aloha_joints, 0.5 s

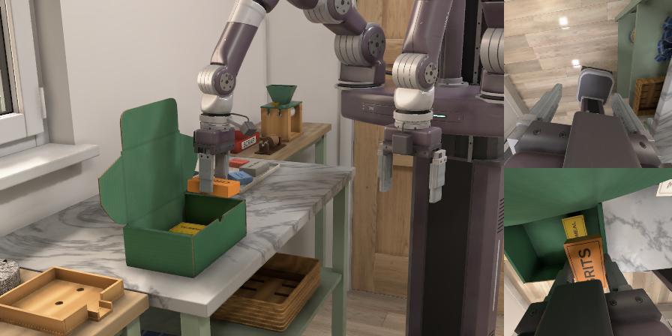R joints 8 50 8 89 0 28 65, 530 -252 127, 9 -1 -100, -95 -30 -8, 55. L joints -8 22 28 109 0 20 8, 389 141 154, 0 0 -100, 0 -100 0, 94. Torso joints 776. Base. Camera 1400 679 503, -70 -66 -26, -68 73 -2
[-0.145, 0.388, 0.492, 1.909, -0.002, 0.352, 0.147, 1.00, 0.135, 0.865, 0.147, 1.545, 0.004, 0.495, 1.128, 0.59, 0.776, 0.000, 0.000, 0.000]

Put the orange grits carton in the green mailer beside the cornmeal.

[-0.145, 0.386, 0.493, 1.912, 0.000, 0.351, 0.145, 1.00, 0.103, 1.257, -0.048, 0.959, -0.004, 0.857, 1.166, 0.56, 0.776, 0.000, 0.000, 0.000]
